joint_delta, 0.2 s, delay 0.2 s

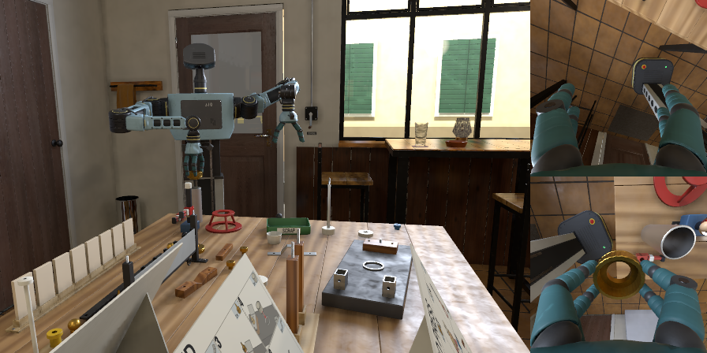R joints 80 29 -93 124 -101 89 -63, 318 -41 201, 0 -1 -100, 93 -36 0, 53, tips 19 -34 131, 19 35 131, -19 35 131, -19 -34 131. L joints 55 126 -49 138 -68 83 -72, 259 403 329, 0 0 -100, 0 -100 0, 112, tips 19 66 131, 19 -66 131, -19 -66 131, -19 66 131. Torso joints 790. Base. Camera 2171 -7 514, -97 15 -18, 16 99 -1

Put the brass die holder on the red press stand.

R501503501502501500499485t499523494i502464488m502463488r502535488 L500499503502500501504500 B545606410
